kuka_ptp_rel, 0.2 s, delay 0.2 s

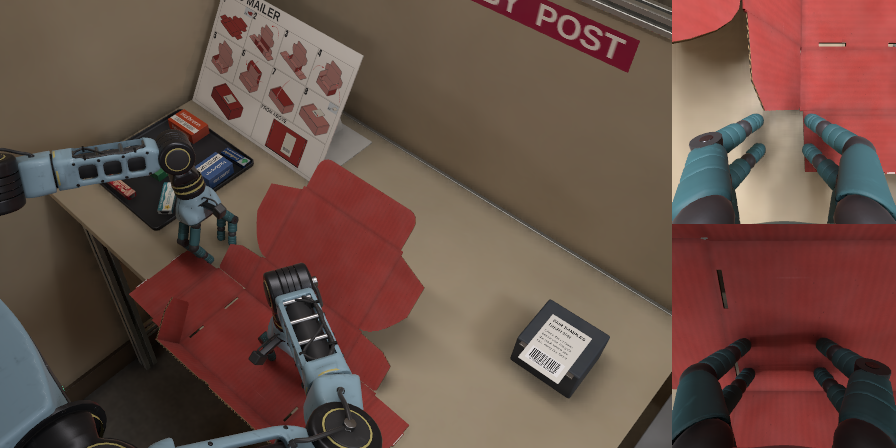R joints 64 29 -87 89 67 -80 -29, 463 -96 817, 0 0 -100, -1 100 0, 67, tips 19 -42 131, 19 41 131, -19 42 131, -19 -41 131. L joints 52 39 -62 72 79 -76 24, 538 202 828, -1 -31 -95, -100 1 0, 41, tips 19 29 132, 19 -29 131, -19 -29 131, -19 29 131. Torso joints 725. Base. Camera 44 -576 1919, 48 44 -76, 67 -74 0

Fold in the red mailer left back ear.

R: PTP_REL {A1 -0.03, A2 0.01, A3 -0.01, A4 -0.02, A5 -0.02, A6 0.05, A7 -0.01}
R: GRIP(68.6)
L: PTP_REL {A1 -1.95, A2 4.13, A3 0.70, A4 6.98, A5 3.73, A6 1.82, A7 1.76}
L: GRIP(45.9)
L: SET_thumb({thumb_x 0.0, thumb_y 1.0, thumb_z 0.0})
L: SET_index({index_x 0.0, index_y -1.4, index_z 0.3})
L: SET_middle({middle_x 0.0, middle_y -1.5, middle_z 0.4})
L: SET_ring({ring_x 0.0, ring_y 1.4, ring_z 0.3})
